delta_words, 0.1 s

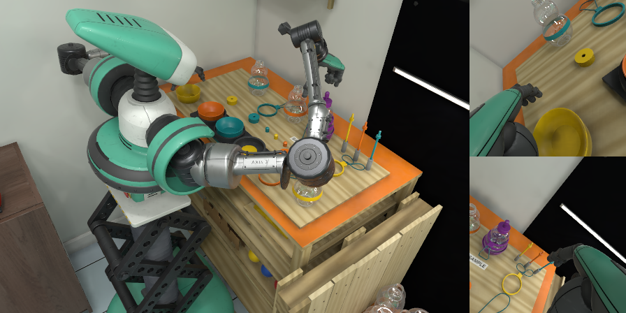R 260 604 990, 1 100 0, 81 -1 58, 96, tips 15 -12 123, 23 106 124, 6 106 125, -10 40 67, -22 39 60. L -187 905 1487, 0 100 0, -82 0 -57, 96, tips 15 28 114, 21 -122 114, 4 -122 115, -13 -123 111, -29 -118 91. Base. Camera 1848, 1 66 75, 100 -2 0

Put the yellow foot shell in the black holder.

R right 0t500500500i500500500m500500500r500500501l500500500 L down 15 near 1t500492505i500509506m500508506r500509506l501508507 B500500500
